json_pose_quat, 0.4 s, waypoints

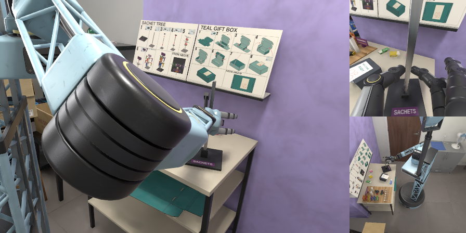R 612 53 189, 61 72 -33, 77 -64 2, 12, tips 0 -18 175, 30 100 175, 0 17 178, -30 100 175. Base. Camera 111 -693 552, 39 84 -37, 92 -39 7
{"arm": {"position": [0.612, 0.053, 0.189], "rotation": [0.235, -0.738, -0.351, -0.527], "gripper": 0.012, "thumb": [0.000, -0.018, 0.175], "index": [0.030, 0.100, 0.175], "middle": [0.000, 0.017, 0.178], "ring": [-0.030, 0.100, 0.175]}, "base": [0.000, 0.000, 0.000]}

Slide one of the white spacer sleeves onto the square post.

{"arm": {"position": [0.604, 0.043, 0.194], "gripper": 0.034, "thumb": [0.000, -0.030, 0.175], "index": [0.030, 0.118, 0.162], "middle": [0.000, 0.028, 0.178], "ring": [-0.030, 0.118, 0.162]}}
